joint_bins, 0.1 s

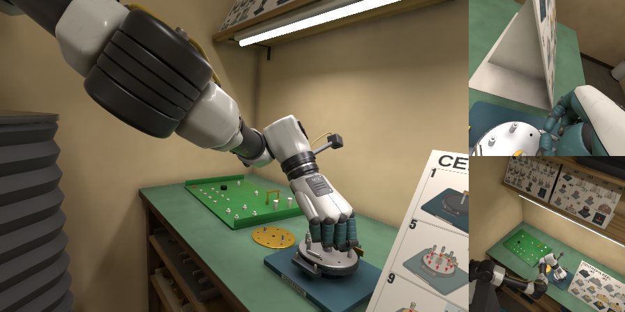R joints -17 60 87 29 -94 145, 231 -672 79, 12 -15 -98, -76 -65 0, 0, tips 18 36 106, 19 54 108, 7 44 68, -10 42 60, -21 40 55. Torso joints 426. Base. Camera -238 -650 323, 92 34 -19, 36 -93 4

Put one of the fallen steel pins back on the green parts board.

130 126 137 124 122 126 0 128 128 128 128 128 128 128 128 128 128 128 128 128 128 128 128 128 128 128
